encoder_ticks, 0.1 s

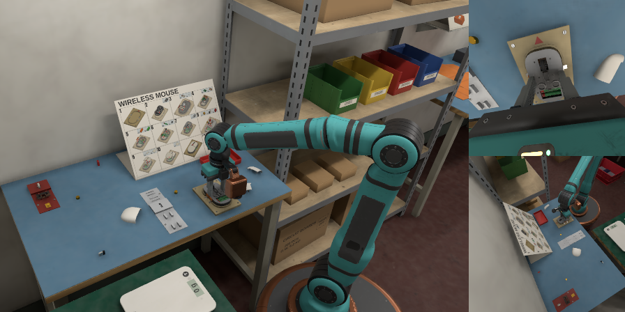R joints -2 -9 122 0 67 -152, 532 18 839, 1 0 -100, -43 -90 0, 45. Camera -23 1037 1829, 36 -73 -58, -87 -49 8
2023,1941,3439,2047,2808,316,45

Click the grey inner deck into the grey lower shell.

2022,1938,3429,2049,2823,316,45
